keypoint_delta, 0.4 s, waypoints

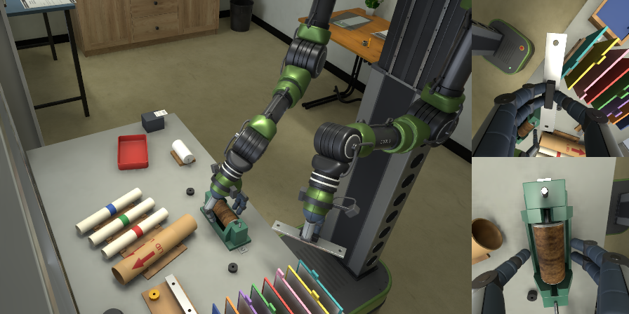R 26 866 802, 3 100 2, 85 -3 52, 62, tips 0 -40 145, 12 39 147, -12 39 147. L 217 718 614, 3 100 6, -43 6 -90, 8, tips 0 11 144, 12 -13 147, -12 -13 146. Base. Camera 921, 4 63 77, 100 -7 0

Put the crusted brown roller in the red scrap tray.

R501500499502500505494500499t500505500i500495500m500495500 L499500501504499507497500493t500477487i500522490m500520490 B500500500
